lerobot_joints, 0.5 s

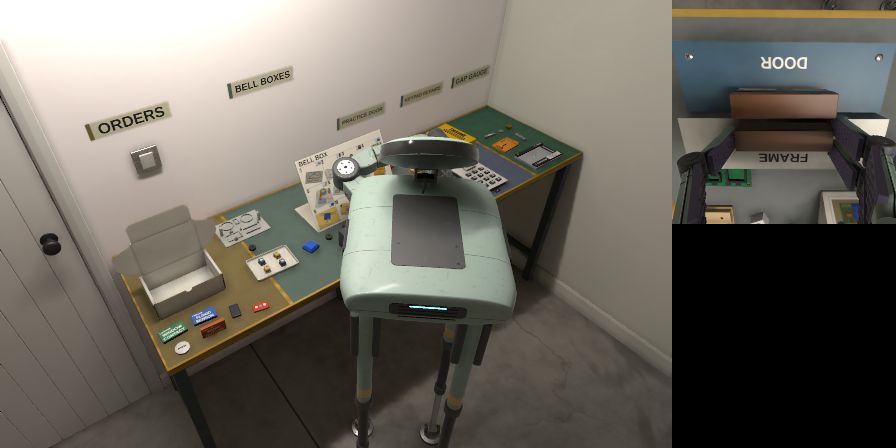R joints -50 106 74 116 69 97 70, 631 -75 55, 1 1 -100, -65 76 0, 92. Torso joints 580. Base. Camera -924 105 1221, 75 10 -65, 11 -99 -2
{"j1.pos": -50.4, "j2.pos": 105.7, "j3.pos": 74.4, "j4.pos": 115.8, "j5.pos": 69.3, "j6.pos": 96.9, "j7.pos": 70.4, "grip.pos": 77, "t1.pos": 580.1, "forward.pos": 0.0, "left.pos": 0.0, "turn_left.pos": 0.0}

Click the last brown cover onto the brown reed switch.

{"j1.pos": -50.4, "j2.pos": 105.6, "j3.pos": 74.3, "j4.pos": 115.8, "j5.pos": 69.0, "j6.pos": 96.9, "j7.pos": 70.5, "grip.pos": 88, "t1.pos": 579.5, "forward.pos": -0.1, "left.pos": 0.0, "turn_left.pos": 0.0}
